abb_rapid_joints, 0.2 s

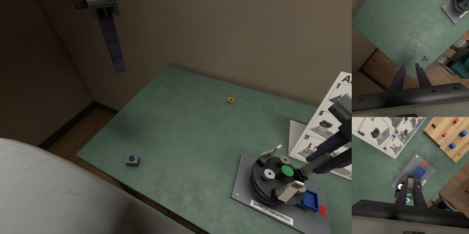R joints 114 46 -109 110 -75 83 121, 425 -196 169, 0 0 -100, -87 -50 0, 17. L joints 121 63 -93 103 -70 111 6, 400 329 307, 0 0 -100, -61 -79 0, 36. Torso joints 396. Base. Camera 140 35 512, 59 29 -76, 44 -90 0
T_ROB_R: MoveAbsJ [113.6,45.6,-108.5,110.3,-74.9,83.1,121.3], vmax, fine, tool0;
T_ROB_R: g_MoveTo 16.9;
T_ROB_L: MoveAbsJ [121.2,62.9,-92.7,103.3,-69.5,110.8,6.4], vmax, fine, tool0;
T_ROB_L: g_MoveTo 35.6;
Set_torso [396.0];
Set_base [0.0,0.0,0.0];

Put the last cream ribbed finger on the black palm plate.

T_ROB_R: MoveAbsJ [113.0,45.2,-108.9,110.3,-75.7,82.5,121.6], vmax, fine, tool0;
T_ROB_R: g_MoveTo 0.8;
Set_base [0.0,-0.1,0.0];
